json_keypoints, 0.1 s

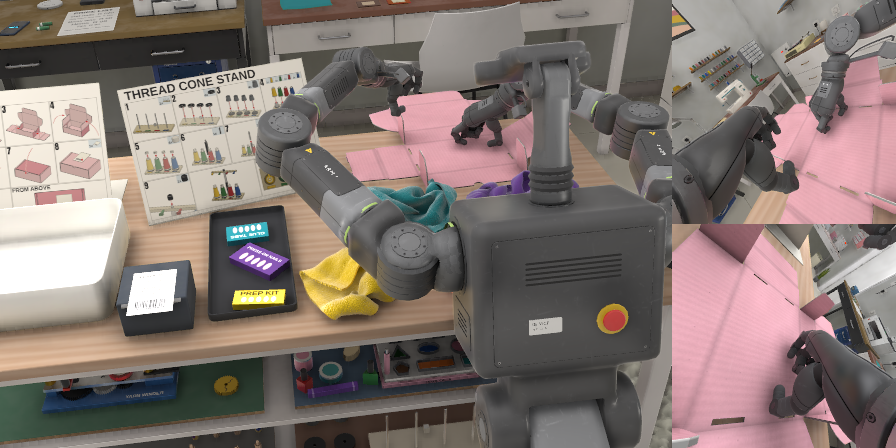R 741 -68 0, 18 -4 -98, 30 95 1, 30, tips 16 16 107, 16 78 107, 6 44 74, -10 40 66, -21 39 59. L 715 102 142, 20 -30 -93, -68 64 -35, 29, tips 16 -17 107, 16 -78 108, 6 -44 74, -10 -40 66, -22 -39 60. Base. Camera -812 390 856, 83 -5 -56, -10 -99 -5
{"right": {"points": [719.8, -63.6, 117.8, 733.5, -92.1, -0.6, 748.2, -44.8, 0.1], "thumb": [16.2, 16.3, 106.8], "index": [15.9, 78.1, 107.5], "middle": [6.2, 43.5, 74.5], "ring": [-9.9, 39.9, 65.8], "little": [-21.4, 39.0, 59.4]}, "left": {"points": [690.3, 137.8, 254.3, 698.0, 118.2, 133.6, 731.6, 86.4, 151.0], "thumb": [16.4, -16.5, 106.7], "index": [15.9, -78.1, 107.5], "middle": [6.0, -43.9, 74.4], "ring": [-9.9, -40.2, 66.1], "little": [-21.7, -39.2, 60.0]}, "base": [0.0, 0.0, 0.000]}

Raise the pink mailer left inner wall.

{"right": {"points": [720.2, -62.5, 109.4, 732.5, -94.1, -8.7, 748.1, -43.7, -8.8], "thumb": [17.1, 15.2, 107.4], "index": [15.0, 83.1, 110.2], "middle": [6.2, 43.5, 74.6], "ring": [-10.0, 40.2, 65.7], "little": [-21.0, 39.1, 59.4]}, "left": {"points": [688.1, 164.8, 248.6, 697.6, 150.3, 127.3, 730.7, 118.2, 143.7], "thumb": [16.3, -16.2, 106.5], "index": [15.7, -78.2, 108.3], "middle": [6.0, -43.9, 74.8], "ring": [-9.9, -40.9, 65.9], "little": [-21.5, -39.2, 60.1]}, "base": [0.1, -0.1, 0.000]}
